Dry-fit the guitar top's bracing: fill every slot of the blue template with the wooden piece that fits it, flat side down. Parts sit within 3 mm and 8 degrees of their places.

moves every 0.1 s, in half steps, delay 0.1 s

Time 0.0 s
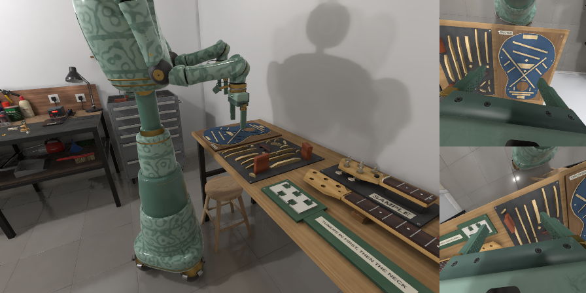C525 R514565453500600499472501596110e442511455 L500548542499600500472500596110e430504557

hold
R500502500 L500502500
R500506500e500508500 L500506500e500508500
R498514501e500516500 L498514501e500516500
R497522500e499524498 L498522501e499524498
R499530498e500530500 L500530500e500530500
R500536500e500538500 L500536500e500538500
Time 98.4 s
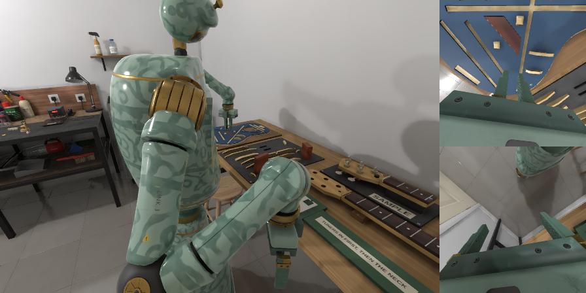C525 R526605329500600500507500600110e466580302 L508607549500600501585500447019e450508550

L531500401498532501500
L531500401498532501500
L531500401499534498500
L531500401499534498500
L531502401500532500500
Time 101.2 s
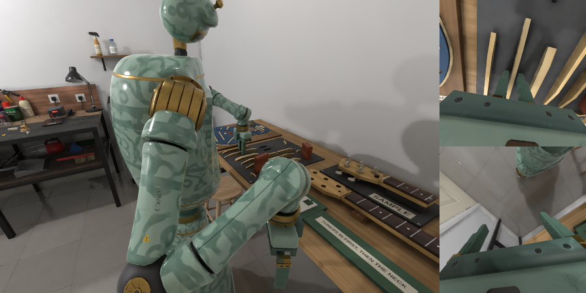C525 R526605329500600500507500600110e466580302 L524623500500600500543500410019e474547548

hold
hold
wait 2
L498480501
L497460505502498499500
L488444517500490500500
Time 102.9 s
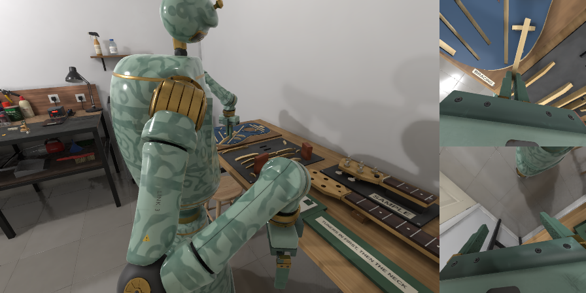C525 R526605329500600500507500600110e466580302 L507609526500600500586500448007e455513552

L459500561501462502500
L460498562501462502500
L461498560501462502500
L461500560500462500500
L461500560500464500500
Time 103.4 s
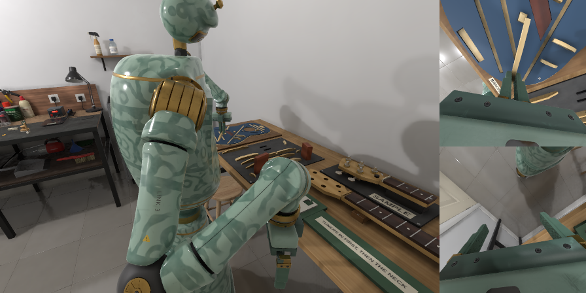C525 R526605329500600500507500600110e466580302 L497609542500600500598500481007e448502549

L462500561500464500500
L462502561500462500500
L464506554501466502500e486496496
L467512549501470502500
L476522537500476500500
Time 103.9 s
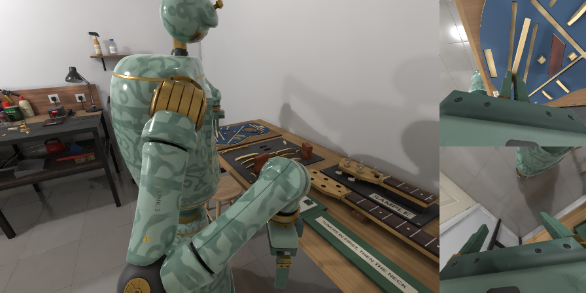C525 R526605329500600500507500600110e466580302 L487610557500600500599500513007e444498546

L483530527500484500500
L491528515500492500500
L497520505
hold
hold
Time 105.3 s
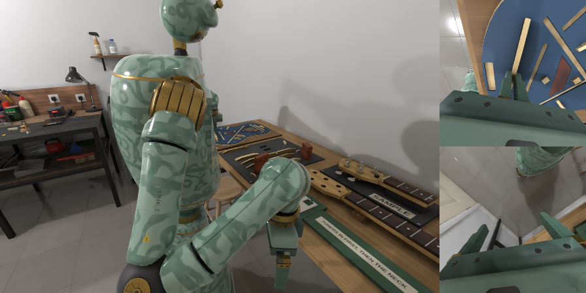C525 R526605329500600500507500600110e466580302 L484618563500600500597500524007e446503548

L501508502
L500506500
hold
hold
hold
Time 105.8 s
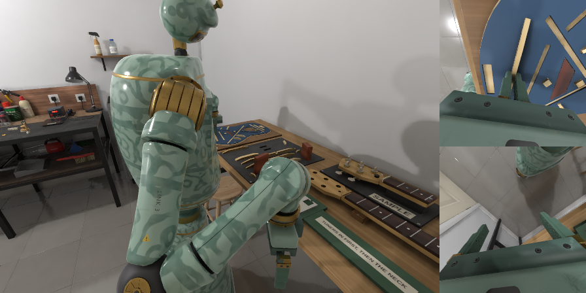C525 R526605329500600500507500600110e466580302 L484620563500600500597500524007e447505549

L500502500500500500510
L500502500500500500506
hold
hold
L500488500
L500468500
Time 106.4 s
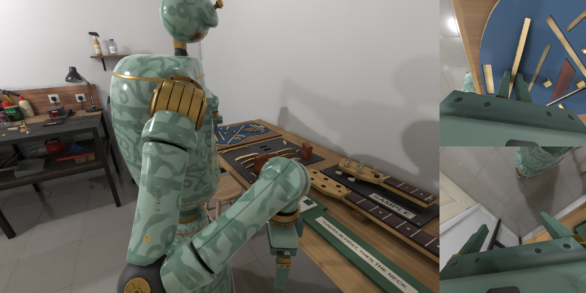C525 R526605329500600500507500600110e466580302 L484620563500600500597500524013e447505549

L505448493500502500500
L513434484500506500500
L530440463500512500500
L551460439500522500500
L564480420500528500515
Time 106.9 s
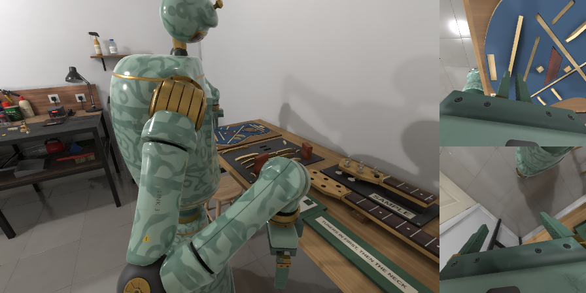C525 R526605329500600500507500600110e466580302 L487608559500600500598500519013e444497546

L569490414500530500500
L567492411499530498500e527540517
L566494409497532500500
L563494409500532500500
L560494406500532500500
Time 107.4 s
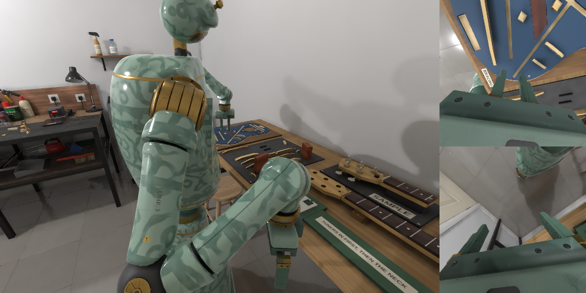C525 R526605329500600500507500600110e466580302 L504604537500600500600500493028e450503549

L558494405499530498500
L556494404499530498500
L555494402500530500500
L552492402500532500500
L551492400500532500500
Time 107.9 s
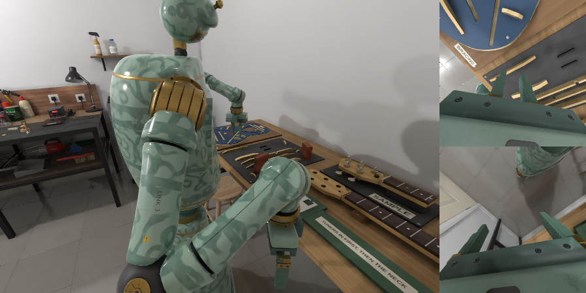C525 R526605329500600500507500600110e466580302 L519603512500600500594500465028e464527553

L548494400500532500500e595598465
L544494398500532500500
L541494398500532500500
L540494396500530500500
L539494395499530498500
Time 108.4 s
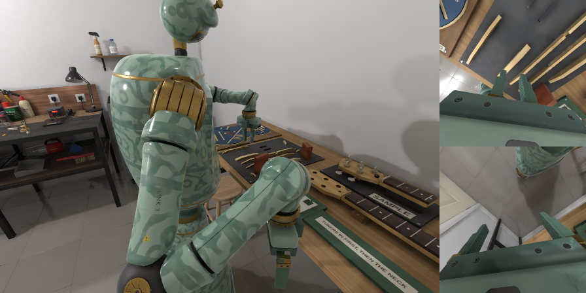C525 R526605329500600500507500600110e466580302 L532601485499600500580501440028e489552543

L534492399499530498500
L527494409500526500500
L521494424500522500500
L517496441499518498500e544514449
L511496456499512498500e528512462
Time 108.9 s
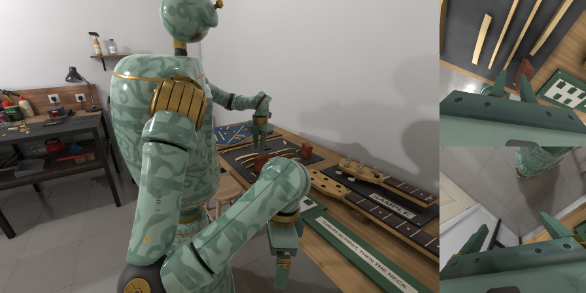C525 R526605328500600500507500600110e466580302 L540600461499600501563501422028e512558525

L506498472499508498500
L503498485
hold
hold
hold
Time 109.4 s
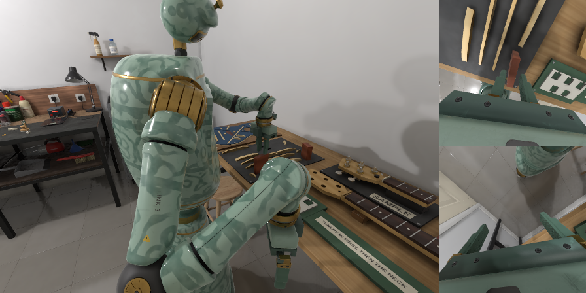C525 R526605329500600500507500600110e466580302 L542599454500600500558500418028e516560519

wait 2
L498508497501498502500
L496520495
L498536497
L497548500
L497548500
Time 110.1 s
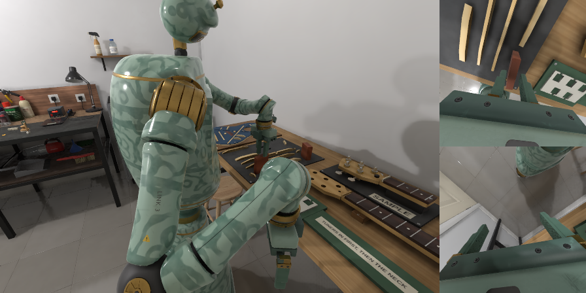C525 R526605328500600500507500600110e466580302 L542604453499600501558501419028e515562518

L500540500
L502524499
L500512500
hold
hold
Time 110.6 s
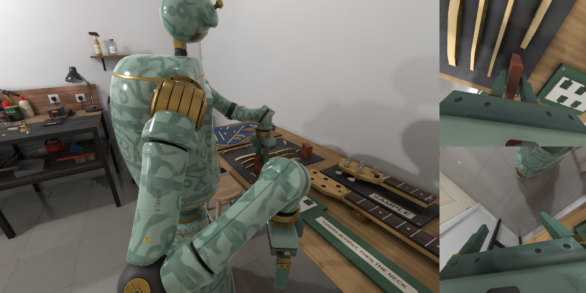C525 R526605328500600500507500600110e466580302 L542612453499600501558501419028e511568517

hold
L500500500500500500472
hold
hold
hold
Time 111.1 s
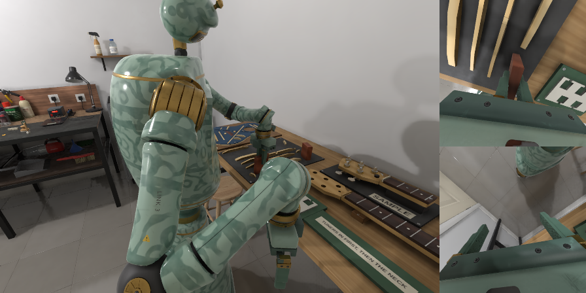C525 R526605329500600500507500600110e466580302 L542613453499600501558501419016e511568517

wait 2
L500480503e504494502
L499460508499498498500
L497446528499490498500
L490444552500484500500
L482456581501476502500
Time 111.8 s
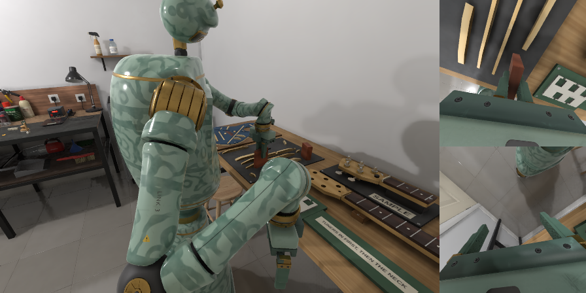C525 R526605328500600500507500600110e466580302 L541604457501600500562499422016e511564520

L477474600501470502500
L474488608500466500500e416468577
L468496607500464500500
L462498607501464502500
L458498605501464502500
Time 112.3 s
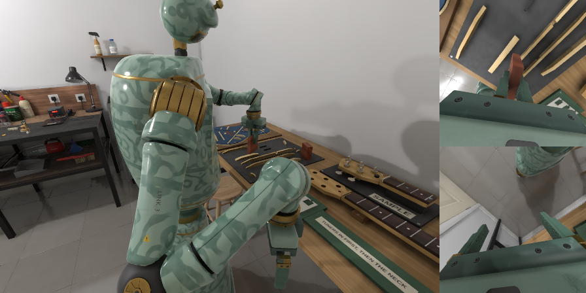C525 R526605329500600500507500600110e466580302 L535599483501600500582499442016e495554539

L454500603500464500500
L450500601500464500500
L445500598501462502500
L441500596501462502500
L436498592500462500500
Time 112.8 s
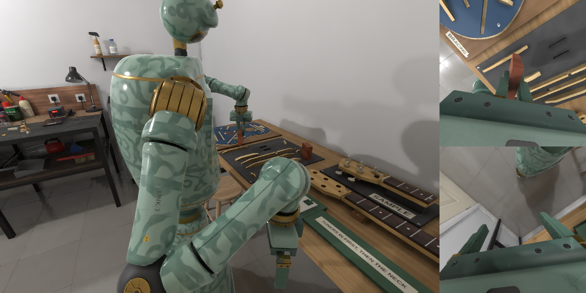C525 R526605329500600500507500600110e466580302 L522599509500600500596500473016e468533552

L430498589500464500500
L425498585500462500500
L422498582498462501500
L420498579498464501500
L417500576500464500500e448440467
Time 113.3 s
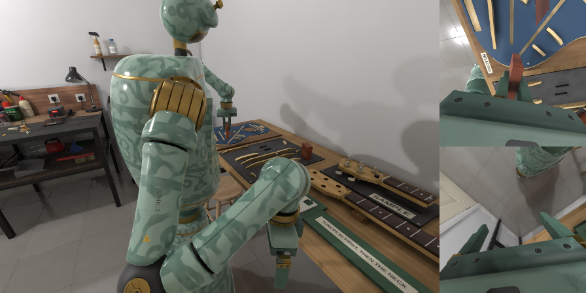C525 R526605329500600500507500600110e466580302 L503599532500600500600500505016e450501549

L414500571501464502500e451452467
L412502565501464502500e455462469
L418508558501468502500
L426514549500474500500
L443522535500480500500
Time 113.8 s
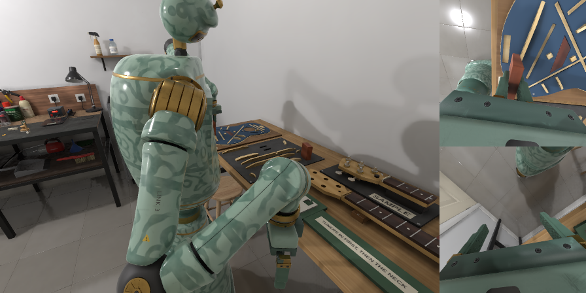C525 R526605328500600500507500600110e466580302 L481601550500600500594500535016e438489541

L462526523501486502500
L480526511
L492518503500498500500
L500508500
L500502500
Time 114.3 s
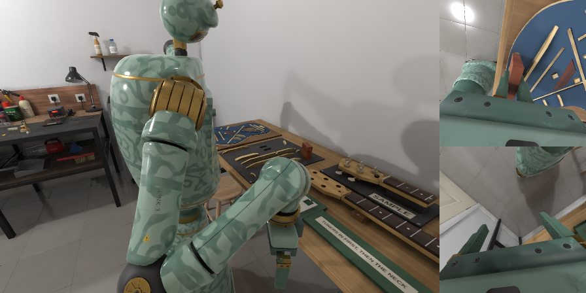C525 R526605329500600500507500600110e466580302 L474606554500600500590500543016e437491541

hold
hold
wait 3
L499504498
L499510498503500500500
L500514500
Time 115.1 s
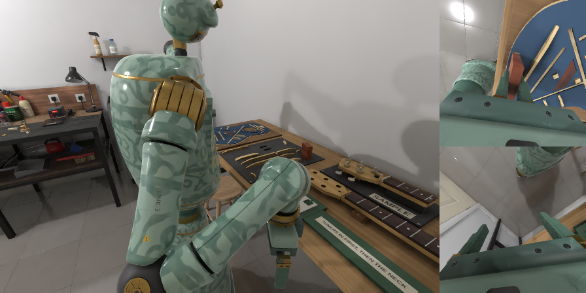C525 R526605329500600500507500600110e466580302 L474607554500600500590500543016e437491541

L502512499
L500510500
L500508500
hold
hold
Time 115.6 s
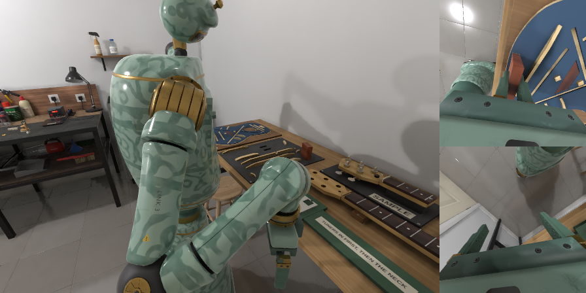C525 R526605329500600500507500600110e466580302 L474610554500600501590500543016e438493543

L500500500
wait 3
L500500500500500500510
L500500500500500500506
hold
hold
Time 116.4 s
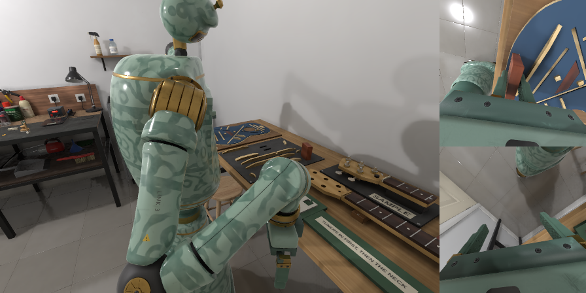C525 R526605329500600500507500600110e466580302 L474610554500600501590500543022e439493543

hold
Le486508498
Le471518495
Le465524495
Le464526493
Le464528493
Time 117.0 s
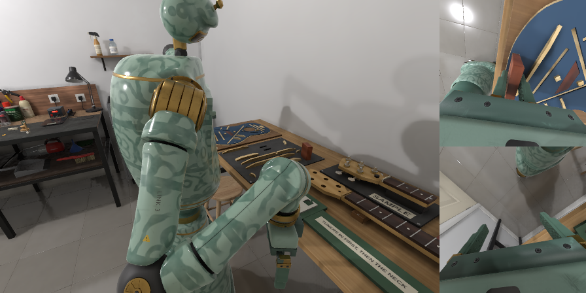C525 R526605329500600500507500600110e466580302 L474610554500600501590499543022e434496542

Le463530492
L500492500e467526491
L500476500e474506487
L500454500497500500500e477482480
L500432497e476468473
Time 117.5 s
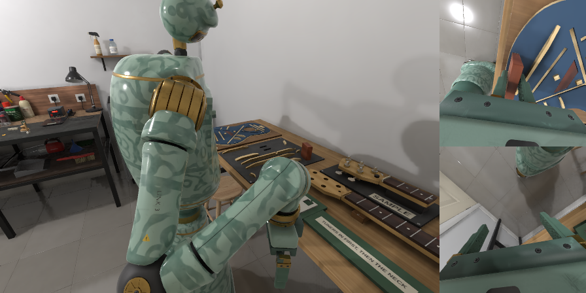C525 R526605329500600500507500600110e466580302 L474608554500600501590500543022e425501539

L506418495e478460469
L526418487500498500500e494464479
L550430476500496500500e515472496
L575454463500494500500e538488518
L589478452498492501500e554504536
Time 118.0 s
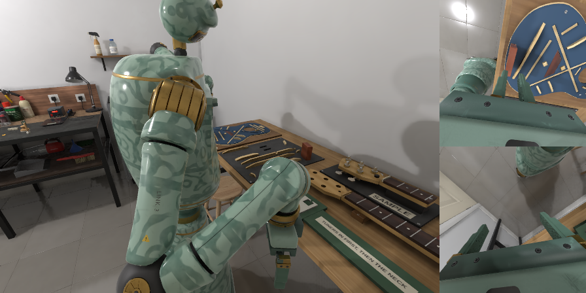C525 R526605328500600500507500600110e466580302 L479589551500600501590500545022e422493534

L592492445498492501500e566518544
L589498439500492500500
L586500434499492498500
L583500431499492498500
L579500426500490500500
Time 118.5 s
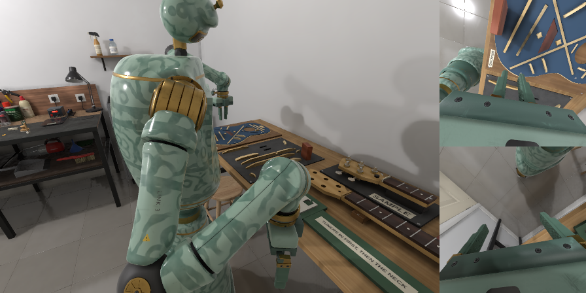C525 R526605329500600500507500600110e466580302 L502586537499600500586500551022e439497544

L573500421500490500500
L568500418499490498500
L562500415500490497500
L556500409502490499500
L551500403500490500500e601630491
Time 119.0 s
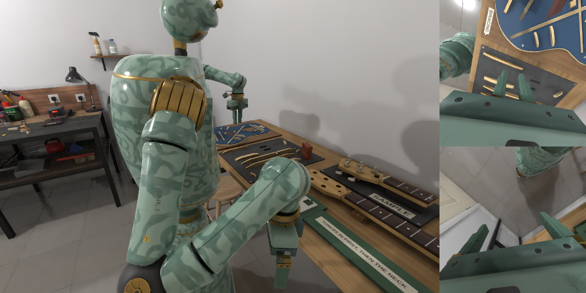C525 R526605329500600500507500600110e466580302 L521586516500600500582500558022e460518553

L544498401500490500500e608604475
L537498399502490499500
L527500396502492499500
L520500394500492500500
L513500395500490500500
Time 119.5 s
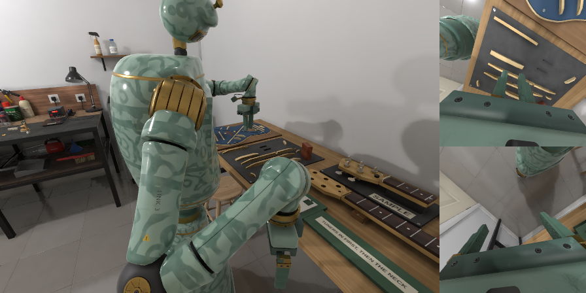C525 R526605329500600500507500600110e466580302 L531586490500600501576500564022e488544546

L508500394499490498500
L502500393497490500500e591516435
L496506396498490501500e585518427
L491522399498492501500e573520424
L489542406499494498500e552530428
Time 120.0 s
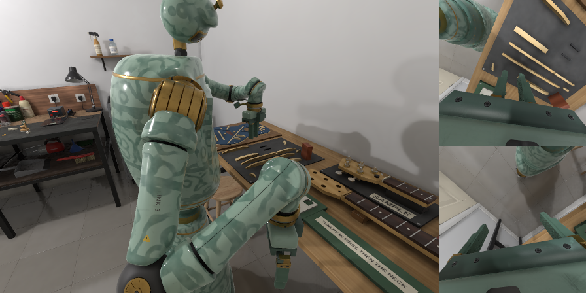C525 R526605329500600500507500600110e466580302 L533587462500600501571500571022e513549529

L489566425499494498500e523554438
L489582445497496500496
L493588465
L495582481497498500500
L495570491e462558487
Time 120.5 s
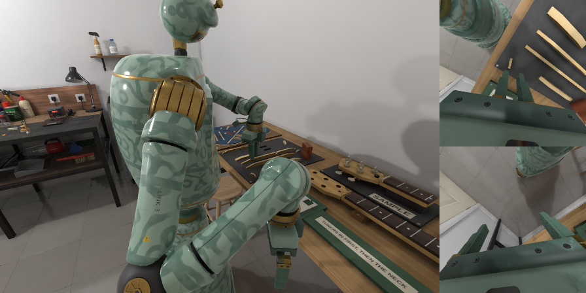C525 R526605328500600500507500600110e466580302 L531604444500600500568500573018e518562514

L498552497e467544493
L500534500e476528496
L501520502
L498510501
hold
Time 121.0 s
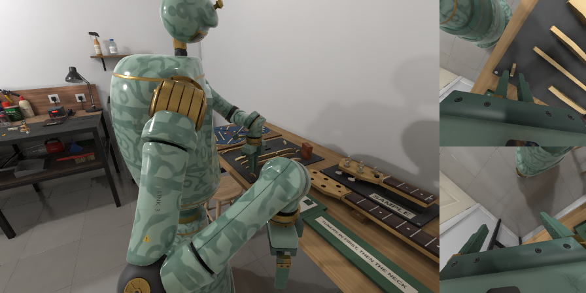C525 R526605329500600500507500600110e466580302 L531616443500600500568500574018e512572512

hold
hold
hold
L500508500500502500500
L500516500500504500500
L500524500
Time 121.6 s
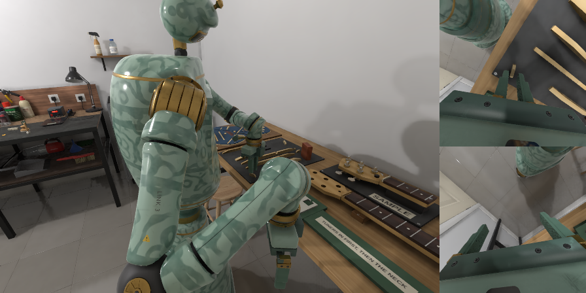C525 R526605328500600500507500600110e466580302 L531618443500600500568500573018e511572512

L500524500502502499500
L500518500
L500510500500500500500
L500504500
hold
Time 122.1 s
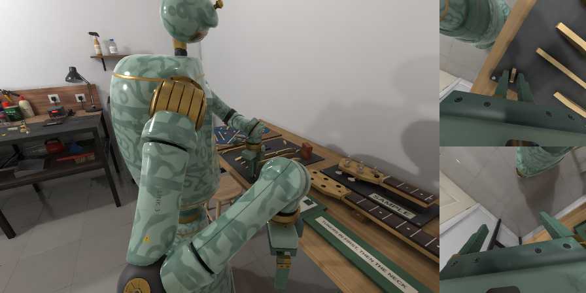C525 R526605328500600500507500600110e466580302 L531622443500600500569500572018e509575511

hold
L500500500500500500482
hold
hold
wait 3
L498480501
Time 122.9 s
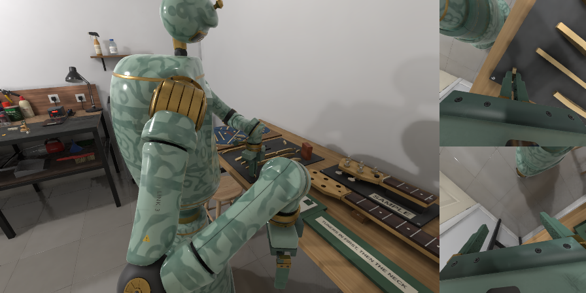C525 R526605329500600500507500600110e466580302 L531623443500600500569500572006e508575511

L501460507
L501446527500502500500
L500444551500504500500e499460547
L500454577500506500500e473464565
L501474594501506502500e452468574
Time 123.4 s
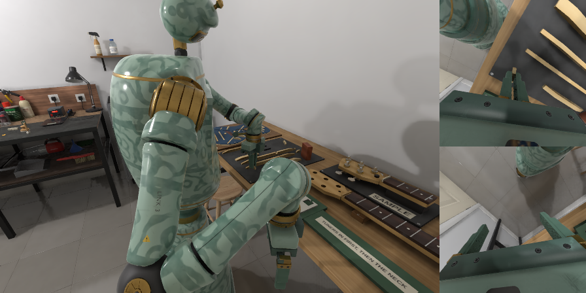C525 R526605328500600500507500600110e466580302 L531613448501600500570500571006e510568517

L501490604501508502500e436470577
L501498604501508502500e428470570
L501500604500508500500
L503500603500508500500
L502500606500508500500
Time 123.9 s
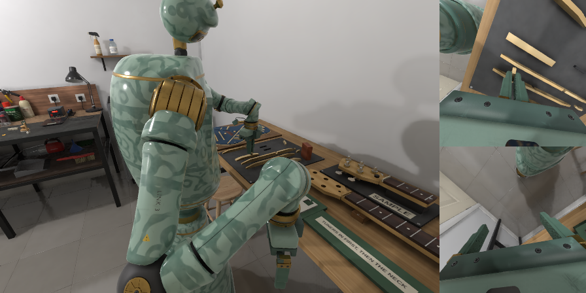C525 R526605329500600500507500600110e466580302 L531609474500600500575500567006e494560536

L502500606502508499500
L501500604502508499500
L501500604502508499500
L501500604500506500500
L502500606501508502500
